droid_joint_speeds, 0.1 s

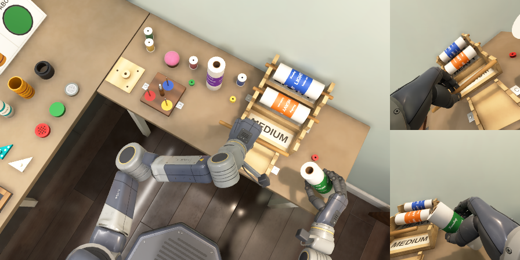R joints 29 25 -20 114 27 -54 36, 588 -196 122, 66 56 -50, 75 -45 49, 43, tips 15 12 124, 21 70 125, 4 70 126, -12 71 121, -27 69 110. L joints 13 75 -55 89 28 -95 48, 598 38 112, 22 0 -98, -97 4 -22, 6, tips 16 -37 124, 21 -58 126, 4 -58 126, -13 -57 121, -27 -54 109. Torso joints 386. Base. Camera 316 65 1080, 22 12 -97, 50 -86 0

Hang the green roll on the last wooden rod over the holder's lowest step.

[-0.15, 0.17, -0.16, 0.06, -0.55, -0.15, -0.14, 0.71, 0.000, 0.000, 0.000, 0.000, 0.000, 0.000, 0.000, 0.000, 0.000, 0.000, 0.000, 0.000, 0.000, 0.000, 0.000, 0.07, 0.13, 0.15, -0.01, 0.13, -0.07, -0.15, 1.00, 0.000, 0.000, 0.000, 0.000, 0.000, 0.000, 0.000, 0.000, 0.000, 0.000, 0.000, 0.000, 0.000, 0.000, 0.000, 0.000, 0.000, 0.000, 0.00]
